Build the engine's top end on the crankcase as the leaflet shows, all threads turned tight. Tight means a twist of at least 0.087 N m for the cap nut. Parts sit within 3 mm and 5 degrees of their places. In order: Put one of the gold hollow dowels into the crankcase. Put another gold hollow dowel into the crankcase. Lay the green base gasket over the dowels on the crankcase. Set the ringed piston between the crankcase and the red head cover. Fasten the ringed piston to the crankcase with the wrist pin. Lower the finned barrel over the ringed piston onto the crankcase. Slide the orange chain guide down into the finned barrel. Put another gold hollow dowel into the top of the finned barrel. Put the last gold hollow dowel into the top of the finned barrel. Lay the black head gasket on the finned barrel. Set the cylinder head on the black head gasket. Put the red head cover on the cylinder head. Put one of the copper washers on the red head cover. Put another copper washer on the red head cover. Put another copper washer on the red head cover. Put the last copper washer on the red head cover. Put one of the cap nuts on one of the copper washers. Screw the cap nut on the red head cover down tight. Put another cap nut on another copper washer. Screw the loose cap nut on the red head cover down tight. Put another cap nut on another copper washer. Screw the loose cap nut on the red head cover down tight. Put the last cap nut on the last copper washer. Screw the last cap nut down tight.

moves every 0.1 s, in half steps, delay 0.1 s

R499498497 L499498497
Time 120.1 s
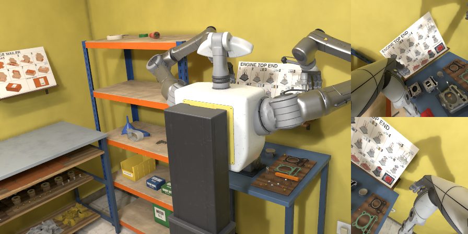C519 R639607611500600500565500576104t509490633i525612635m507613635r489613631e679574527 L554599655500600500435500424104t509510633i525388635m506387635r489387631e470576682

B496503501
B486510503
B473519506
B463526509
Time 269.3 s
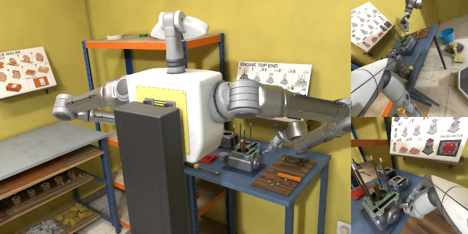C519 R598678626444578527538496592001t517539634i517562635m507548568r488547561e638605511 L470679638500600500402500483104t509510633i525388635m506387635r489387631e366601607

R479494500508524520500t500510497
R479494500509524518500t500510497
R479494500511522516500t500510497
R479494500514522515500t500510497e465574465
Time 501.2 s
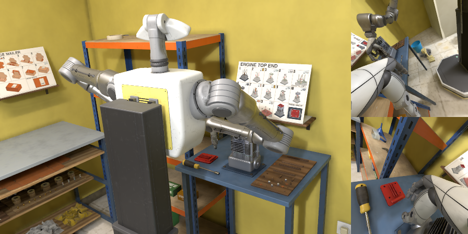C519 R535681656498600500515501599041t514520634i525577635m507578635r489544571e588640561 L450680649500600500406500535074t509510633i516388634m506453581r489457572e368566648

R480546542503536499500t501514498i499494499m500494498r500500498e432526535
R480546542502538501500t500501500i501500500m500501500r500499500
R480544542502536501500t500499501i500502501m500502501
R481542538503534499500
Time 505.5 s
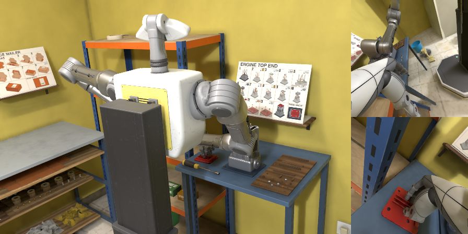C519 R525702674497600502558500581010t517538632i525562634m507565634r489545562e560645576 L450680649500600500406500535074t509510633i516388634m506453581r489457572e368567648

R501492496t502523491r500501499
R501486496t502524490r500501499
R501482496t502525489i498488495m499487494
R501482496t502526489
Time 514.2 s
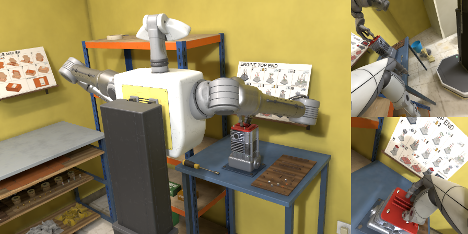C519 R573646640497600500569502572034t514525634i526575635m506575635r489544572e615608554 L450680649500600500406500535074t509510633i516388634m506453581r489457572e368566648

R501480496i500499500
R501474498
R499470497
R499472497e504480506
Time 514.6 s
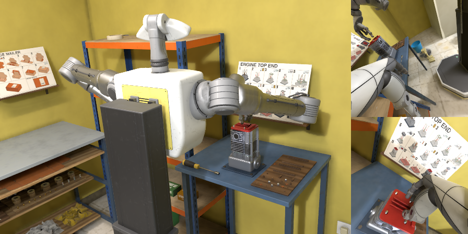C519 R573641640497600500569502572032t515527634i526574635m506575635r489544572e615606555 L451680649500600500406500535074t509510633i516388634m506453581r489457572e368566648

R501480496
R501488496
R501492496
hold
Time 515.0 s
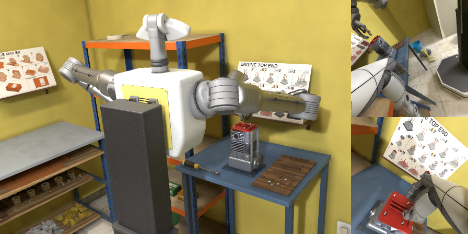C519 R573638640497600500569502572032t515527634i526574635m506575635r489544572e616604555 L450680649500600500406500535074t509510633i516388634m506453581r489457572e368566648

hold
R499498497
hold
hold
hold
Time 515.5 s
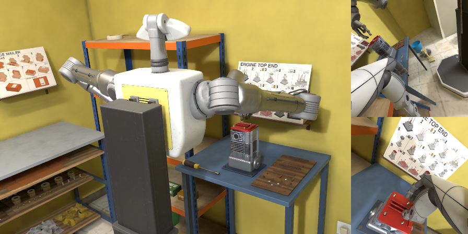C519 R573638640497600500569502572032t515527634i526574635m506575635r489544572e616603555 L450680649500600500406500535074t509510633i516388634m506453581r489457572e368566648

Rt500499500i500502501m500499500
Rt498491501i498512502m500492496
Rt496479501i496524502m499477476
Rt495471500i492531499m499476459
Rt496472498i493523498m500484456
Ri494515497
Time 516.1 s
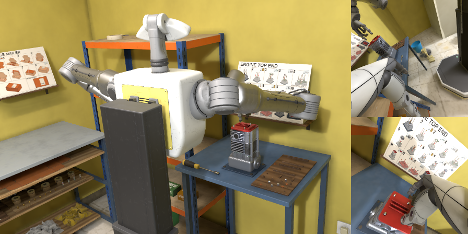C519 R573638640497600500569502572058t511502636i520603637m505550603r489544572e616603555 L450680649500600500406500535074t509510633i516388634m506453581r489457572e368566648

Rt499492498m501497489
Rm501498493
hold
R511498497500498500500t501505501i500497501
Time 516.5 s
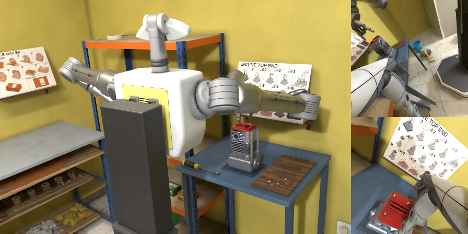C519 R573638640497600500569502572072t509490633i516610635m507547582r489544572e616603555 L450680649500600500406500535074t509510633i516388634m506453581r489457572e368566648

R528498497500494500500t501508501i500493501
R552500494500490500500t502511500i500490500
R576500493503486499500t502510500i500490500
R583512491503482499500t502509500i500491499
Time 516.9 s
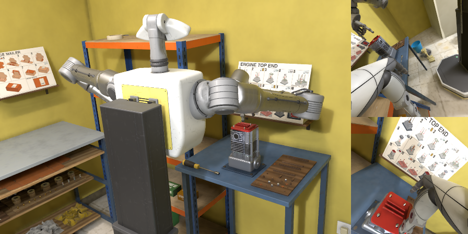C519 R581638640497600499565502576058t510500634i516601636m507547580r489544572e620602547 L450680649500600500406500535074t509510633i516388634m506453581r489457572e368566648

R576532491503480499500t502509496i500491495
R563552495504480499500t502510493i500490492e514512446
R547574497504480499500t503510490i500490490e505526453
R537590495504480499500t502510491i500490492e498538460
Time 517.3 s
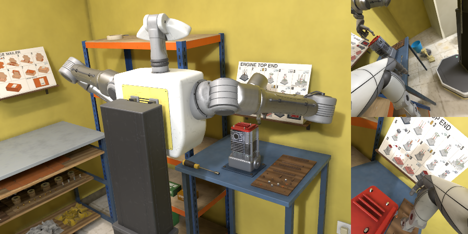C519 R597647640498600500553501585039t513513629i516588629m507547580r489544572e623604535 L451680649500600500406500535074t509510633i516388634m506453581r489457572e368566648

R533594494504480501500t502510495i501490496
R533598494502480501500t501509498i501490499
R533596494504480499500i501490500
R532598493504480499500i501489500
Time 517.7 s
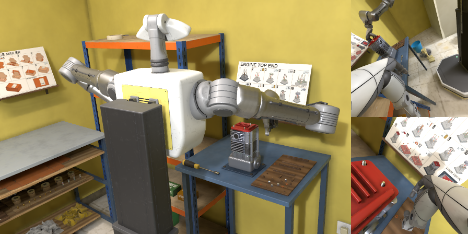C519 R604668639498600501539500592021t515524622i517575624m507547580r489544572e621612529 L450680649500600500406500535074t509510633i516388634m506453581r489457572e368566648

R531596495504480499500t501503500i501494500e489532490
R531592495504482499500t501504500i501495500
R529588495504482499500t501506500
R525574495503486499500t501505500
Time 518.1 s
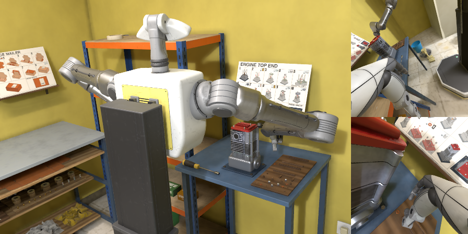C519 R612689639498600503525498597012t516528622i518567624m507546580r489544572e619619527 L451680649500600500406500535074t509510633i516388634m506453581r489457572e368566648

R516548497503490499500t501505500
R508526496502494501500t500501499i500498499
R504512495t500504499i500495498m500501499r500500498
R501504498t501502500i499500500m500501501r500499500
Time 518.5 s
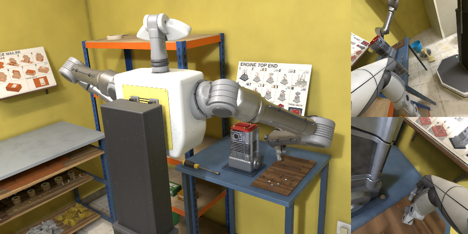C519 R615698639498600504518497598007t517533622i519565624m507546580r489544572e618621528 L451680649500600500406500535074t509510633i516388634m506453581r489457572e368566648

R501502498t500503499i500498499m500501500r500500499
Rt500501501i500503501m500500501r500500501
hold
Rt500500501
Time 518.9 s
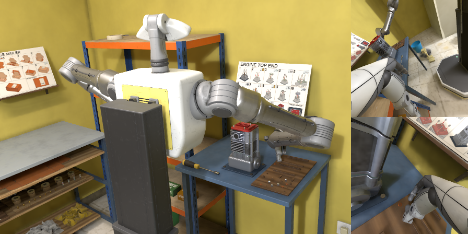C519 R615699639498600504518497598005t517536622i519566624m507547580r489544571e618621528 L451680649500600500406500535074t509510633i516388634m506453581r489457572e368566648

hold
hold
R490512499500498500500
R481524500500496500500
R484524499
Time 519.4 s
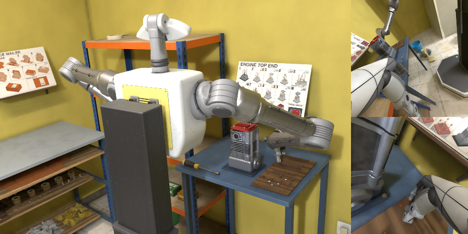C519 R613702639498600503517497598005t517536623i519566624m507547580r489544571e616623528 L451680649500600500406500535074t509510633i516388634m506453581r489457572e368566648

R490518499
R494516498
R496516499
hold
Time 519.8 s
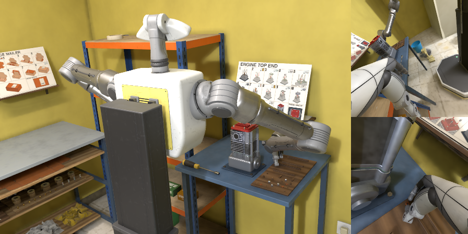C519 R611706639498600504517497599005t517535622i519566624m507547580r489544571e615626529 L451680649500600500406500535074t509510633i516388634m506453581r489457572e368566648

hold
Rt500502500i499499500
Rt501505500i500495500
hold
Rt501505500
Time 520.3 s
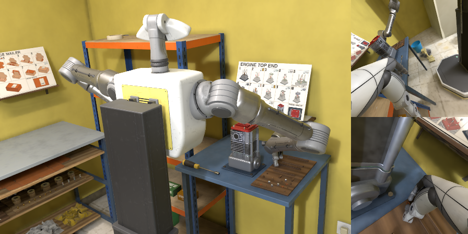C519 R611706640498600504517497599000t518539622i519564624m507547580r489544571e614626529 L450680649500600500406500535074t509510633i516388634m506453581r489457572e368567648

Rt501505500i501495500
Rt501505500i501495500
Rt501505500i501495500
R500504494t500502499i500498499
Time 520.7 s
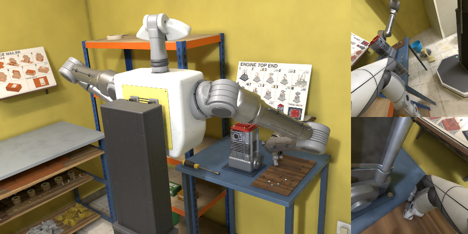C519 R611706640498600504517496599000t518543623i519562625m507547580r489544571e614626529 L450680649500600500406500535074t509510633i516388634m506453581r489457572e368566648

Rt501504498i501495497m500500498r500500498
Ri501494496m500500496r500500497
Rt501505498i501493497
Rm500500497r500500497
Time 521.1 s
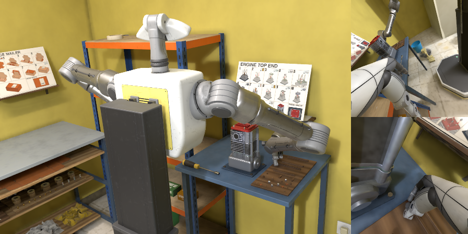C519 R611706640498600504517496599000t518543623i519563624m507547577r489544569e614627529 L450680649500600500406500535074t509510633i516388634m506453581r489457572e368566648

Rm500500497r500500497
Rm500500497r500500497
Rm500500497r500501497
R500502494m500500497r500501497
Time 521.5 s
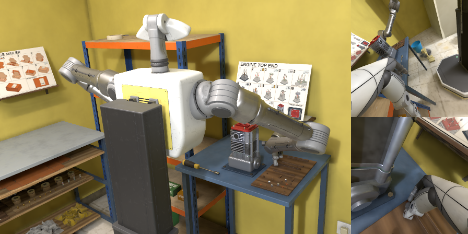C519 R611706640498600504517496599000t518543623i519563624m507547573r489544565e614627529 L450680649500600500406500535074t509510633i516388634m506453581r489457572e368566648

R500492494
R499480496m500501498r500501498
R498468499i501494498
R493460502500498500500t501504498i501496498
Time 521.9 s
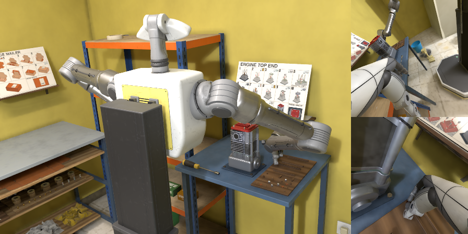C519 R611702639498600504517497599000t518542623i519562624m507548570r489545563e616625528 L451680649500600500406500535074t509510633i516388634m506453581r489457572e368566648

R485440508500496500500m500500502r500500501e518462510
R479420514500494500500r500499502e522448516
R475408517500492500500e523440520
R473400519500492500500
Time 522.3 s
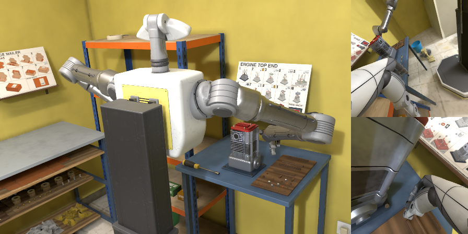C519 R607686642498600504513496599000t518543622i519563624m507548572r489545564e620615530 L451680649500600500406500535074t509510633i516388634m506453581r489457572e368566648

R470398520499492502500t500504499i500495498
R473398519499492502500
R471398518499492502500t500505498i501494497
R470402515498492499500i501493497m500500499r500501499
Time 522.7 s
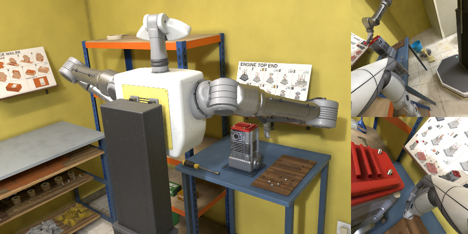C519 R600664647498600504507496600000t518542623i519562624m507548572r489545564e624602534 L451680649500600500406500535074t509510633i516388634m506453581r489457572e368566648

R463414509498492499500t500506498m500500498r500501498e507446523
R453426503499492502500t500506498e504456520
R441442495499492502500t500505498i501494497e500472519
R428458487500492500500t500506498e498484518
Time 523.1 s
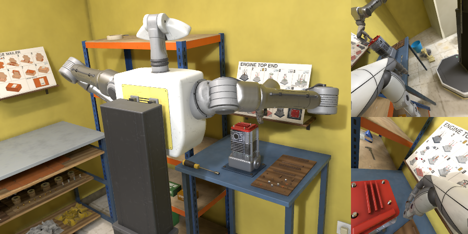C519 R590648649498600504501497600000t518542623i519562624m507548570r489546562e625593538 L450680649500600500406500535074t509510633i516388634m506453581r489457572e368566648

R416476479500492500500t500506498e497496516
R408488472500492500500t500506498m500500499
R407496470499492502500
R415498470499494502500
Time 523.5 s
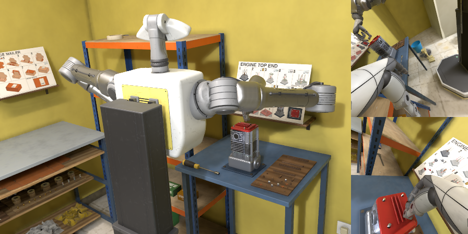C519 R573645644498600504496496600000t518542623i519562624m507548570r489546562e624593541 L450680649500600500406500535074t509510633i516388634m506453581r489457572e368566648

R436500477500494500500
R463500486
R480500491
R492498493t500504498i501495498m500500501
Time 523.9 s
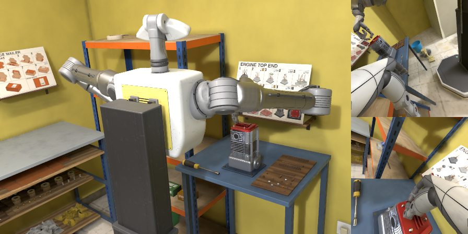C519 R561645641498600504492496600000t518542623i519562624m507548569r489546562e622597545 L450680649500600500406500535074t509510633i516388634m506453581r489457572e368566648

R497498495t500504498i501496498m500500502r500500501
R499498496499498502500t500504498m500500503r500499502
Rt500504498
R501498498500500500500
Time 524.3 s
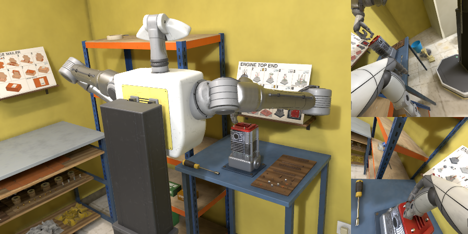C519 R560645640497600503492497600000t518542623i519562624m507548572r489545564e622597545 L451680649500600500406500535074t509510633i516388634m506453581r489457572e368566648

hold
hold
R501510496
R499518496
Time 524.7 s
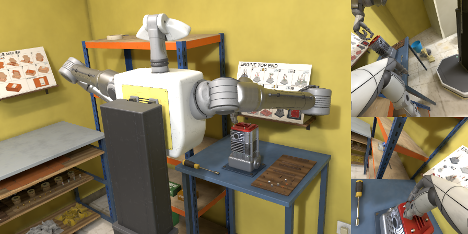C519 R560646640497600503492497600000t518542622i519562624m507548572r489545564e622598545 L450680649500600500406500535074t509510633i516388634m506453581r489457572e368566648

R499518496
R501512496
R501504498
hold
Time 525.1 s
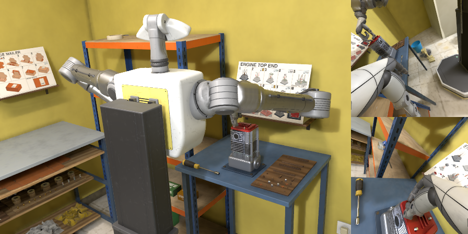C519 R560649640497600503492497600000t518542622i519562624m507548572r489545564e621600544 L451680649500600500406500535074t509510633i516388634m506453581r489457572e368566648

hold
R499500497
R497500497
hold
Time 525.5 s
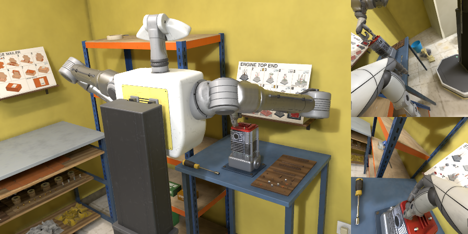C519 R560649640497600503492497600000t518542622i519562624m507548572r489545564e621600544 L451680649500600500406500535074t509510633i516388634m506453581r489457572e368566648

hold
R497500495t500505499m500500501r500500501
R499500496i500495498
R501500496t501506498i501494498m500500499r500501499
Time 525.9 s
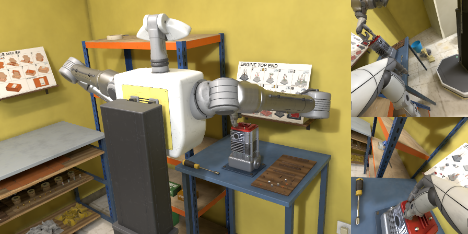C519 R560649640497600503492497600000t518542623i519562624m507548573r489545565e621600544 L451680649500600500406500535074t509510633i516388634m506453581r489457572e368566648

Ri501495498
Rt500504498i501496498r500500499
Rm500500501
R501500498r500499501
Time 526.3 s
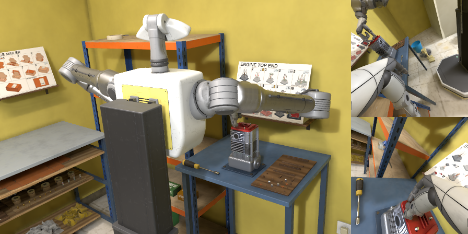C519 R560649640497600503492497600000t518542623i519562624m507548572r489545564e621600544 L450680649500600500406500535074t509510633i516388634m506453581r489457572e368566648

hold
R499502497
hold
hold
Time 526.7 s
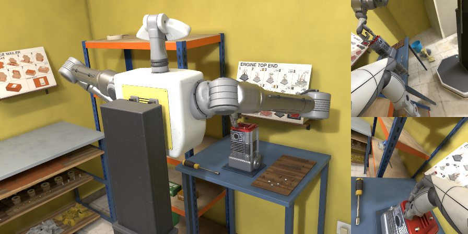C519 R560650640497600503492497600000t518542623i519562624m507548573r489544565e621601544 L451680649500600500406500535074t509510633i516388634m506453581r489457572e368566648

hold
Rt500502499i500498499
Rt500501500i500500501
Rt500499500i500501500
hold
Rt500498500i500502500
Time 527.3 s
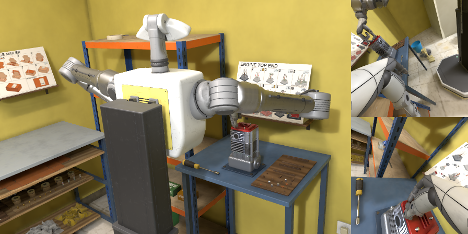C519 R560650640497600503492497600000t518542623i519562624m507548573r489544565e621601544 L450680649500600500406500535074t509510633i516388634m506453581r489457572e368566648

Rt499495500i499504500m500500503r500499503
Ri499502500m500499505r500499504
Rm499499505r500499505
Rm499500502r500500504
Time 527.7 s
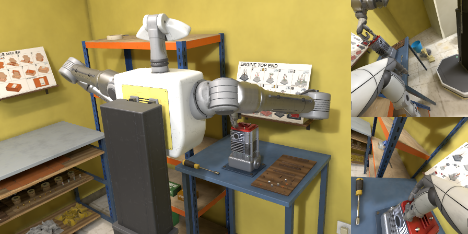C519 R560650640497600503492497600003t517537623i518566624m507547577r489543568e621601544 L450680649500600500406500535074t509510633i516388634m506453581r489457572e368566648

Rm499500502
R501492496m500500502
R501482496
R505474497
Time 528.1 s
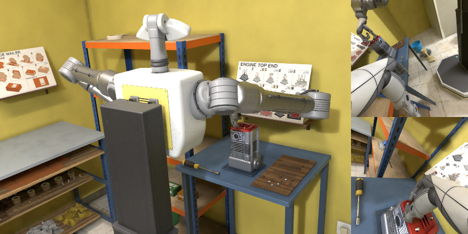C519 R560649640497600503492497600004t517536623i518566624m507546579r489544571e621600544 L450680649500600500406500535074t509510633i516388634m506453581r489457572e368566648

R511468499
R515470499
R516478497e504474499
R509484497
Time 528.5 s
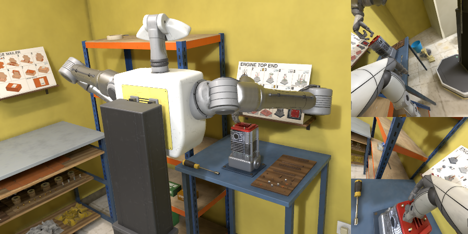C519 R562643641497600503492497600004t517536623i518566624m507546579r489544571e623594544 L450680649500600500406500535074t509510633i516388634m506453581r489457572e368566648

R505490497
R503496497
hold
hold
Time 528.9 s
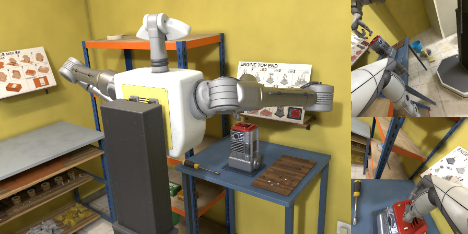C519 R563642641497600503492497600004t517536623i518566624m507546579r489544571e623593543 L450680649500600500406500535074t509510633i516388634m506453581r489457572e368566648

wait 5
R514498483i500500499
R531498468
R552498450t500499500
R564498439
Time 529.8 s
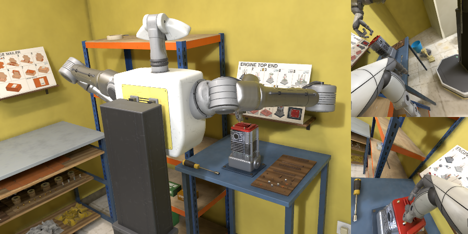C519 R568642636497600503492497600004t517536623i518566624m507547580r489544571e626592534 L450680649500600500406500535074t509510633i516388634m506453581r489457572e368566648

R568504434
R564510433
R555524436e507484420
R542538442e501498433
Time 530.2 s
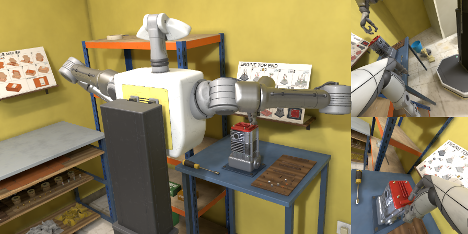C519 R582643622497600504492496600005t517536623i518566623m507547580r489544571e629588515 L451680649500600500406500535074t509510633i516388634m506453581r489457572e368566648

R528554446e497514444
R514568450
R505582451
R498588453
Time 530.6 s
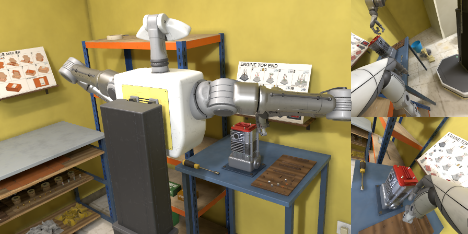C519 R588656611497600503492496600005t517536623i518566623m507547580r489544571e627594503 L451680649500600500406500535074t509510633i516388634m506453581r489457572e368567648

R493592456
R493592456
R493592456
R495592456
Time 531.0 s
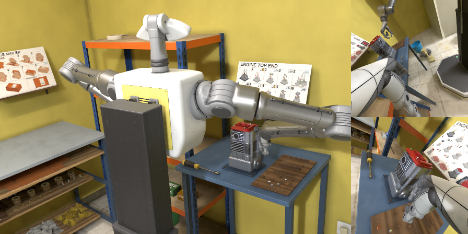C519 R587677602497600503492497600005t517535623i518566623m507547580r489544571e623607494 L451680649500600500406500535074t509510633i516388634m506453581r489457572e368567648

R495588458
R495578463e477544474
R495556471e484528484
R497534482e489518490
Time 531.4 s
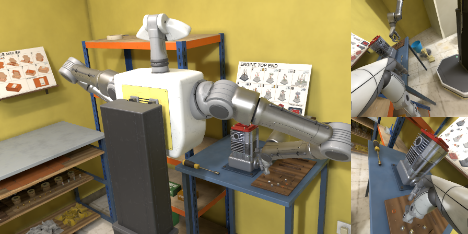C519 R586695593497600503492497600005t517535623i518566623m507547580r489544571e618616488 L451680649500600500406500535074t509510633i516388634m506453581r489457572e368567648

R499518489
R499506496
R499502497
R499500497
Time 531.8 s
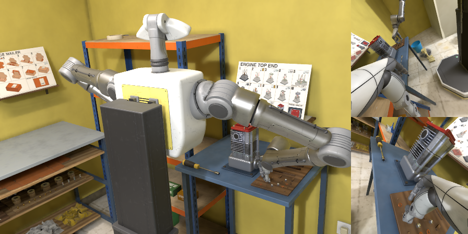C519 R586699592497600503492496600005t517535623i518566623m507547580r489544571e617618487 L451680649500600500406500535074t509510633i516388634m506453581r489457572e368567648

hold
hold
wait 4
R490512497
R483526494500498500500
